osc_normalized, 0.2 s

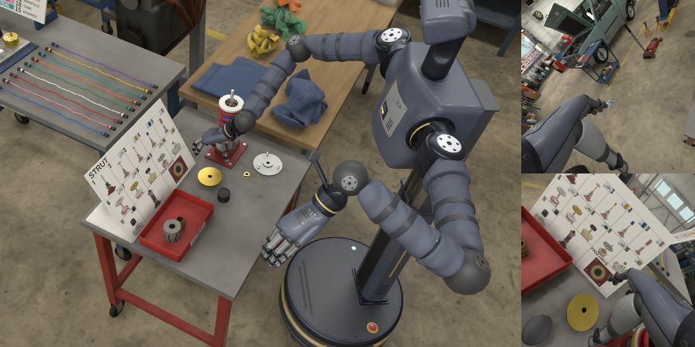R 607 -212 129, 0 0 -100, 96 -29 0, 96, tips 15 -12 123, 24 105 125, 6 106 126, -10 40 66, -22 39 60. L 470 430 551, 0 0 -100, -91 -42 0, 96, tips 15 12 123, 21 -106 124, 4 -106 125, -13 -107 122, -28 -104 102. Base. Camera 694 1038 1512, -14 -64 -76, -99 8 11

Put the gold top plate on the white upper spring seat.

[0.006, 0.018, -0.270, 0.000, 0.000, 0.000, -1.00, 0.000, 0.000, 0.000, 0.000, 0.000, 0.000, 0.000, 0.000, 0.000, 0.000, 0.000, 0.000, 0.000, 0.000, 0.000, 0.000, 0.000, 0.000, 0.000, 0.000, 0.000, -1.00, 0.000, 0.000, 0.000, 0.000, 0.000, 0.000, 0.000, 0.000, 0.000, 0.000, 0.000, 0.000, 0.000, 0.000, 0.000, 0.000, 0.000, 0.000]
